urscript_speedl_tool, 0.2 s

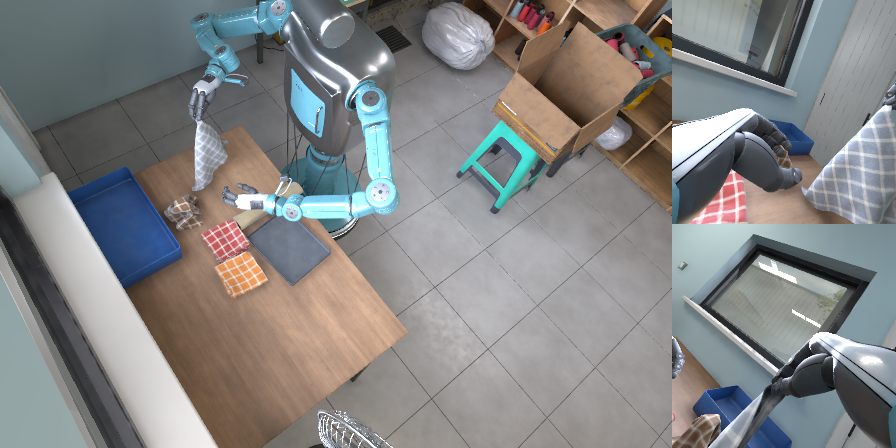R -274 1187 1011, -23 69 -68, -35 -71 -61, 0, tips 14 41 126, 20 49 125, 4 50 126. L -156 1327 845, -59 40 70, 80 19 57, 30, tips 15 -24 124, 21 -69 126, 4 -69 125. Base. Camera 1505, 12 87 48, 99 -13 0

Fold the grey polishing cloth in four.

speedl(in_tool([0.028, 0.076, -0.078, 0.03, 0.22, -0.14]), a=5) # right
rq_move(255) # right
set_thumb([0.000, 0.000, 0.000]) # right
set_index([0.000, 0.000, 0.000]) # right
set_middle([0.000, 0.000, 0.000]) # right
speedl(in_tool([0.012, -0.004, 0.009, -0.07, 0.34, -0.07]), a=5) # left
rq_move(175) # left
set_thumb([0.000, 0.000, 0.000]) # left
set_index([0.000, 0.000, 0.000]) # left
set_middle([0.000, 0.000, 0.000]) # left
set_base([0.000, 0.000, 0.00])
